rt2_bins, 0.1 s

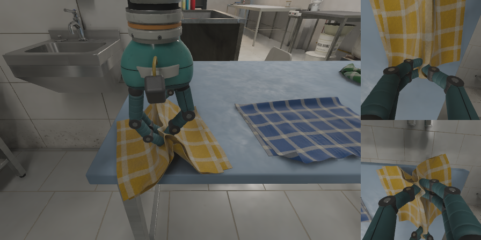R 426 29 881, 5 1 -100, -12 99 0, 0, tips 0 -9 145, 12 5 145, -12 4 145. L 581 44 881, -3 0 -100, -11 99 1, 0, tips 0 10 145, 12 -4 147, -12 -6 145. Base. Head 0 34. Camera 197 0 1064, 83 0 -56, 0 -100 0

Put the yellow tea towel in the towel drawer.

0 128 128 135 128 128 128 255 128 128 128 128 128 128 128 128 128 128 128 135 128 128 128 255 128 128 128 128 128 128 128 128 128 128 128 128 128 128
